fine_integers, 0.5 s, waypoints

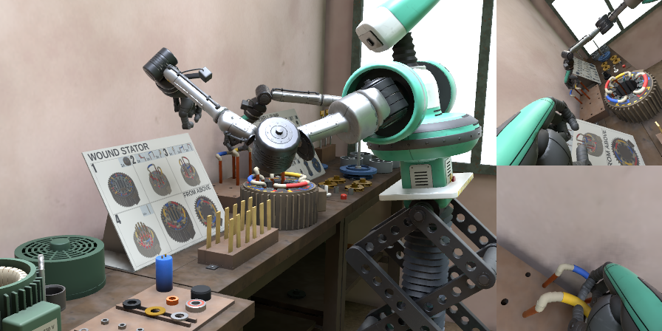R 668 -205 905, -7 0 -100, 100 -1 -7, 0, tips 18 35 106, 19 56 108, 7 44 63, -10 43 56, -22 42 51. L 513 313 1061, 6 -28 -96, -16 94 -29, 13, tips 18 -27 106, 17 -67 108, 6 -43 74, -10 -40 66, -22 -39 60. Base. Camera -332 1619 1250, 46 -87 -18, -88 -47 1
66844,-20527,90510,-21933,-21754,813,38,1832,3480,10584,1858,5593,10770,681,4444,6298,-999,4277,5584,-2168,4165,5084,51338,31250,106055,-2621,30661,-4482,1255,1771,-2743,10606,1730,-6654,10810,634,-4341,7404,-1016,-3988,6562,-2162,-3917,5958,0,0,0

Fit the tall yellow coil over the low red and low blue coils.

65704,-19301,104403,-21116,-22604,828,0,2007,5162,9580,2264,3989,9665,683,4451,6297,-1010,4316,5561,-2099,4081,5147,51277,31274,106083,-2619,30652,-4484,1291,1766,-2750,10601,1745,-6650,10739,633,-4349,7421,-1019,-3987,6529,-2101,-3920,5906,-4,-5,-1
